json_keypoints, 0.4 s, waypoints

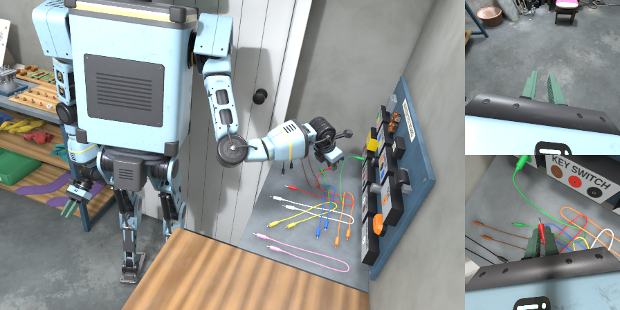R -42 -728 908, 29 -46 -84, -85 -53 0, 10. L -119 327 504, -80 26 -55, 42 89 -19, 22. Base. Camera -1047 -377 1598, 82 2 -58, 10 -99 11
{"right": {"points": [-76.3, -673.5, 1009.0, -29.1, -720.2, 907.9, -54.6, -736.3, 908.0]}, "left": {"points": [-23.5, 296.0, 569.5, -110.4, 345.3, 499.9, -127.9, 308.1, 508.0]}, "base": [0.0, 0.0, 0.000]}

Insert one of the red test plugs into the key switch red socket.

{"right": {"points": [-48.8, -694.1, 1009.6, -34.4, -758.2, 908.6, -54.7, -759.6, 908.7]}, "left": {"points": [-24.0, 295.3, 569.6, -111.1, 344.6, 500.1, -128.6, 307.3, 508.3]}, "base": [0.0, -0.1, 0.000]}
